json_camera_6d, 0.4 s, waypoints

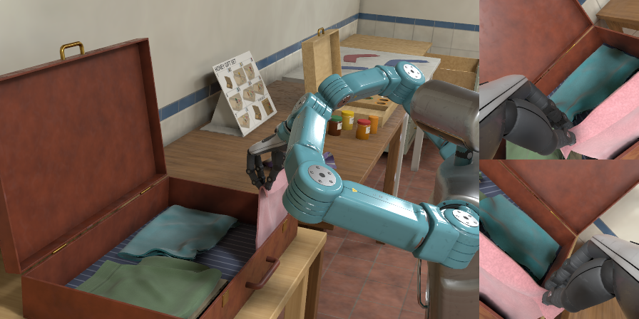R 124 1 1821, -6 94 33, -93 -17 32, 0, tips 16 35 126, 22 50 126, 6 49 124. L 55 57 1652, -6 94 33, 93 18 -32, 0, tips 16 -35 125, 21 -48 125, 8 -50 126. Base. Camera 830, 6 -94 -33
{"right": {"position": [0.124, 0.001, 1.821], "rotation": [-0.356, 0.286, -0.890, -0.932, -0.171, 0.318], "gripper": 0.000, "thumb": [0.016, 0.035, 0.126], "index": [0.022, 0.050, 0.126], "middle": [0.006, 0.049, 0.124]}, "left": {"position": [0.055, 0.057, 1.652], "rotation": [0.362, -0.283, 0.888, 0.930, 0.175, -0.323], "gripper": 0.000, "thumb": [0.016, -0.035, 0.125], "index": [0.021, -0.048, 0.125], "middle": [0.008, -0.050, 0.126]}, "base": [0.000, 0.000, 0.000]}

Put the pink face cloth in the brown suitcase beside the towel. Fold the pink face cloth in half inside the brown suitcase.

{"right": {"position": [0.124, 0.002, 1.821], "rotation": [-0.356, 0.287, -0.889, -0.933, -0.169, 0.318], "gripper": 0.000, "thumb": [0.020, 0.074, 0.107], "index": [0.018, 0.026, 0.113], "middle": [0.005, 0.040, 0.119]}, "left": {"position": [0.055, 0.057, 1.653], "rotation": [0.363, -0.283, 0.888, 0.930, 0.173, -0.325], "gripper": 0.000, "thumb": [0.020, -0.071, 0.107], "index": [0.018, -0.026, 0.113], "middle": [0.005, -0.039, 0.119]}, "base": [0.000, 0.000, 0.000]}
